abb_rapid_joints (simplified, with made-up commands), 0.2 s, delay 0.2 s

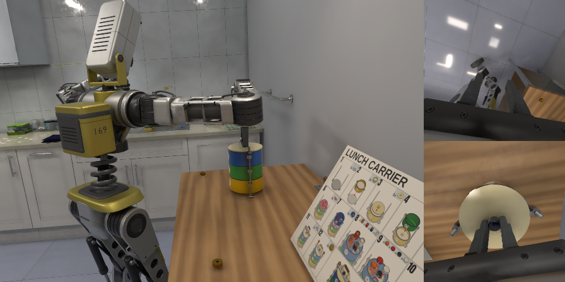R joints 88 79 -79 116 -86 98 85, 364 -354 195, 0 0 -100, 74 68 0, 21. L joints 103 73 -75 128 110 -108 104, 310 280 279, 1 0 -100, 72 -69 0, 43. Torso joints 457. Base. Camera -595 -939 481, 77 60 -24, 60 -80 -6
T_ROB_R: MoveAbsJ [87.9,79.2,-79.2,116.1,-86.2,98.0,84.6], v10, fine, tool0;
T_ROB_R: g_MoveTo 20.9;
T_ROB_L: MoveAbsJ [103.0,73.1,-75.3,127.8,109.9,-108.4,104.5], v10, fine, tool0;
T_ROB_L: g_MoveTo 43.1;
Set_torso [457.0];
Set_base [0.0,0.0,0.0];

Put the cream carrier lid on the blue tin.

T_ROB_R: MoveAbsJ [87.7,79.2,-79.3,116.1,-86.4,97.8,85.2], v20, fine, tool0;
T_ROB_R: g_MoveTo 34.0;
